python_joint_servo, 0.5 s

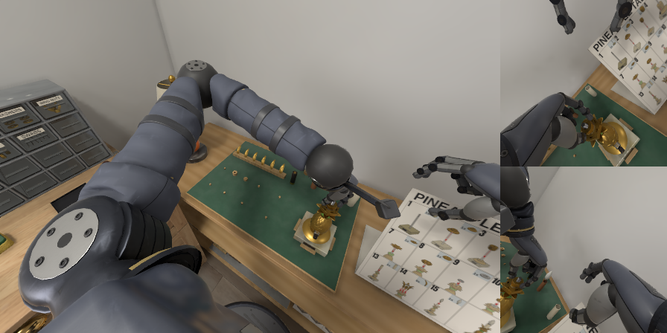R joints 64 57 -51 129 63 -49 27, 504 -96 327, 36 36 -86, 61 61 50, 59, tips 15 10 125, 24 83 125, 7 84 125, -10 40 66, -22 39 59. L joints 104 32 -104 127 58 -75 89, 458 45 208, 0 0 -100, -98 21 0, 4, tips 0 -34 124, 30 -61 126, 7 -44 70, -10 -42 62, -21 -41 56. Torso joints 658. Base. Camera 113 51 612, 55 44 -71, 63 -78 0
right.servo_j([1.123, 1.001, -0.885, 2.244, 1.101, -0.860, 0.473])
right.gripper.move(0.059)
right.move_thumb(0.015, 0.010, 0.125)
right.move_index(0.024, 0.083, 0.125)
right.move_middle(0.007, 0.084, 0.125)
right.move_ring(-0.010, 0.040, 0.066)
right.move_little(-0.022, 0.039, 0.059)
left.servo_j([1.816, 0.565, -1.810, 2.213, 1.011, -1.305, 1.558])
left.gripper.move(0.004)
left.move_thumb(0.000, -0.034, 0.124)
left.move_index(0.030, -0.061, 0.126)
left.move_middle(0.007, -0.044, 0.070)
left.move_ring(-0.010, -0.042, 0.062)
left.move_little(-0.021, -0.041, 0.056)
torso.move(0.658)
base.move(0.000, 0.000, 0.000)

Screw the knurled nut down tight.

right.gripper.move(0.058)
right.move_thumb(0.016, 0.010, 0.125)
right.move_middle(0.007, 0.083, 0.126)
right.move_little(-0.021, 0.039, 0.059)
left.servo_j([1.814, 0.567, -1.811, 2.213, 1.008, -1.303, 1.557])
left.gripper.move(0.019)
left.move_thumb(0.016, -0.024, 0.124)
left.move_index(0.015, -0.071, 0.126)
left.move_little(-0.021, -0.041, 0.055)
